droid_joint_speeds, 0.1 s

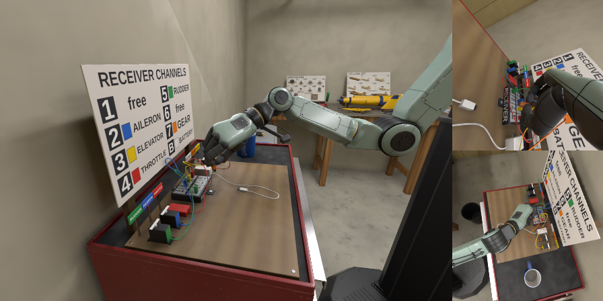R joints 29 21 92 31 -59 -69, 734 -248 81, 48 -34 -81, 83 49 28, 0, tips 22 42 129, 25 67 131, 8 54 76, -13 51 68. Torso joints 769. Camera 888 269 345, -33 -86 -38, -93 37 -2

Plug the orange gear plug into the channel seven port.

[0.04, 0.00, -0.20, 0.55, 0.16, -1.45, 1.00, 0.000, 0.000, 0.000, 0.000, 0.000, 0.000, 0.000, 0.000, 0.000, 0.000, 0.000, 0.000, 0.000]
